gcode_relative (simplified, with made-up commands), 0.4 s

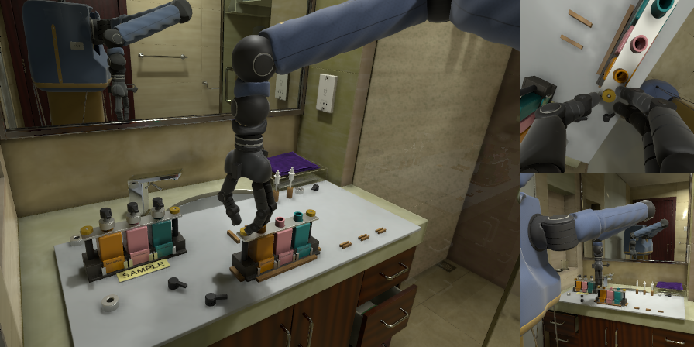R 706 -218 956, 0 0 -100, -96 -28 0, 23, tips 0 -24 176, 15 22 178, -15 22 177. Base. Camera 192 242 1348, 67 -65 -37, -68 -73 6

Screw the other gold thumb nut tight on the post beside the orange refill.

G91 G1 X-1.1 Y2.3 Z-0.2 A0.1 B0.1 C38.0 S23.7
